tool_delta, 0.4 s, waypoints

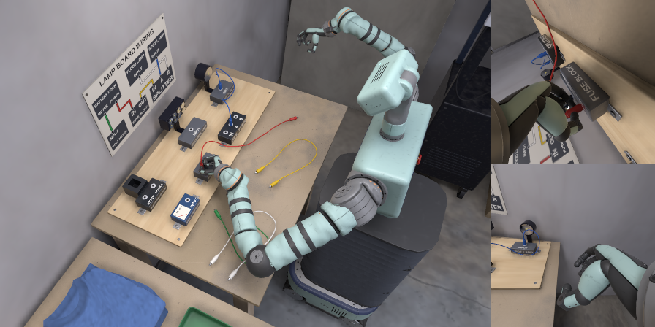R 229 1037 1293, -44 82 -36, -63 0 77, 24, tips 13 14 90, 13 65 92, 5 36 62. L -169 1180 821, -90 39 18, -22 -6 -97, 1, tips 12 -30 89, 16 -49 93, 5 -38 53. Base. Camera 2120, 0 82 58, 100 0 0

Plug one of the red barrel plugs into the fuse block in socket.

R501501501500500500501t500500500i500500500m500501499 L499504501500501500506t501505500i499496499m500500500
